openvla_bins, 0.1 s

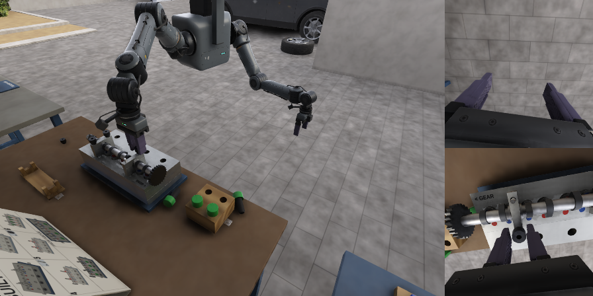R -286 0 804, -2 79 61, -84 -34 42, 30. L 470 -109 1427, -1 79 61, 67 -44 59, 94. Base. Camera 1526, 1 -79 -61

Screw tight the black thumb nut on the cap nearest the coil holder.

128 128 129 128 96 102 81 128 128 128 128 128 128 255 128 128 128
